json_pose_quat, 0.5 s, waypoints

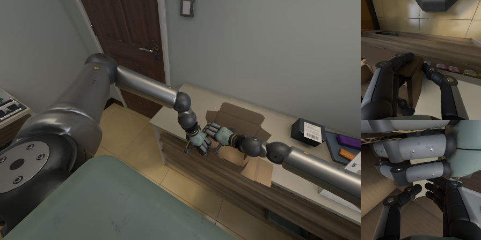R 526 111 884, 27 81 -52, -7 55 83, 6, tips 0 -7 140, 23 16 147, 0 16 147, -23 17 146. L 450 111 824, 9 -33 -94, 2 94 -33, 4, tips 0 9 143, 23 -24 147, 0 -12 146, -23 -22 143. Base. Head 30 50. Camera 117 38 1447, 56 32 -77, 50 -87 0
{"right": {"position": [0.526, 0.111, 0.884], "rotation": [0.138, 0.035, 0.870, 0.472], "gripper": 0.006, "thumb": [0.000, -0.007, 0.140], "index": [0.023, 0.016, 0.147], "middle": [0.000, 0.016, 0.147], "ring": [-0.023, 0.017, 0.146]}, "left": {"position": [0.450, 0.111, 0.824], "rotation": [0.045, 0.005, 0.985, -0.168], "gripper": 0.004, "thumb": [0.000, 0.009, 0.143], "index": [0.023, -0.024, 0.147], "middle": [0.000, -0.012, 0.146], "ring": [-0.023, -0.022, 0.143]}, "base": [0.000, 0.000, 0.000], "head": [0.525, 0.873]}

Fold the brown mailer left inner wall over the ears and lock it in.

{"right": {"position": [0.525, 0.108, 0.870], "rotation": [0.133, 0.038, 0.875, 0.463], "gripper": 0.053, "thumb": [0.000, -0.054, 0.148], "index": [0.023, 0.017, 0.146]}, "left": {"position": [0.449, 0.112, 0.830], "rotation": [0.044, 0.007, 0.984, -0.170], "gripper": 0.006, "thumb": [0.000, 0.010, 0.143], "index": [0.023, -0.025, 0.147], "middle": [0.000, -0.013, 0.146]}}
